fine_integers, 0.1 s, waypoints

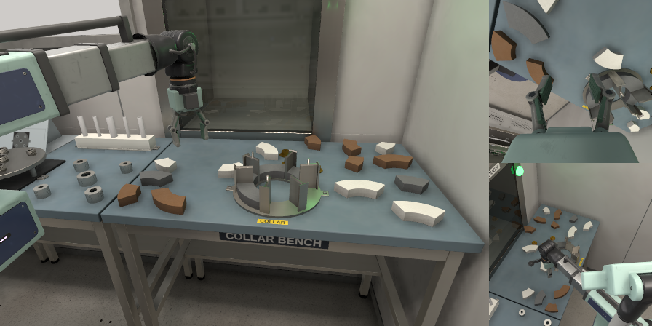R 303 564 900, 1 0 -100, 76 65 0, 66. Base. Camera 563 -109 1174, -15 88 -45, 99 15 -4
30347,56436,89979,13143,28454,33,6646,0,0,0

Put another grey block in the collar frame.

19171,56728,83979,1660,31389,52,6249,1,-1,0
